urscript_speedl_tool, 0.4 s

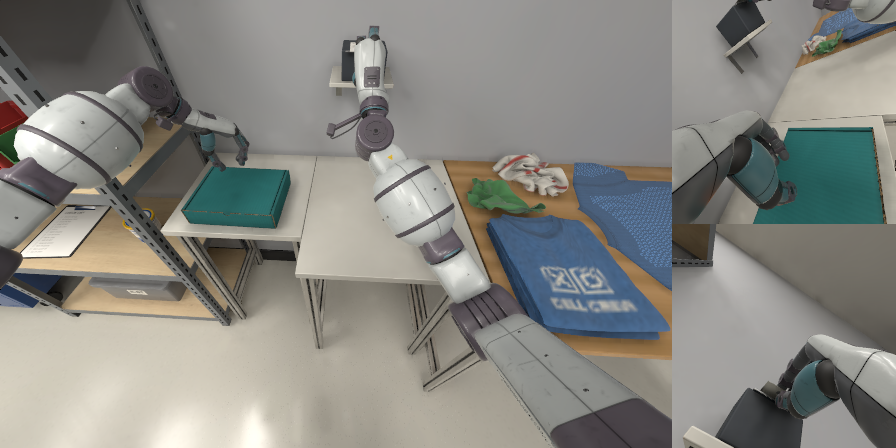R 73 174 738, 5 -1 100, -1 -100 -1, 0, tips 22 50 153, 30 65 154, 6 67 154. L -320 437 646, 0 100 0, -81 0 -58, 37, tips 21 -29 154, 30 -86 154, 6 -87 154. Base. Head 0 48. Camera 585, 0 74 67, 100 0 0

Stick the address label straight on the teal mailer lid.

speedl(in_tool([0.000, 0.026, -0.018, 0.00, 0.00, 0.00]), a=5) # right
rq_move(254) # right
set_thumb([0.000, 0.000, 0.000]) # right
set_index([0.000, 0.000, 0.000]) # right
set_middle([0.000, 0.000, 0.000]) # right
speedl(in_tool([0.000, 0.000, 0.000, 0.00, 0.00, 0.00]), a=5) # left
rq_move(176) # left
set_thumb([0.000, 0.000, 0.000]) # left
set_index([0.000, 0.000, 0.000]) # left
set_middle([0.000, 0.000, 0.000]) # left
set_base([0.000, 0.000, 0.000])
set_head([0.00, 0.00])
